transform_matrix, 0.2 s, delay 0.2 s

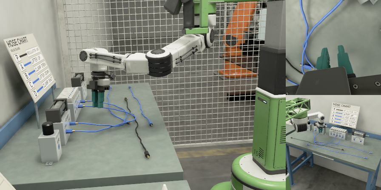R 837 59 104, 10 13 -99, 80 -60 0, 20. Base. Camera 778 1366 503, -11 -96 -27, -99 13 -4
matrix: 0.589 0.802 0.101 0.837 0.791 -0.598 0.132 0.059 0.166 0.002 -0.986 0.104; gripper: 0.020
base: 0.000 0.000 0.000

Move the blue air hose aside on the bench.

matrix: 0.316 0.948 0.038 0.812 0.940 -0.318 0.127 0.036 0.132 -0.004 -0.991 0.102
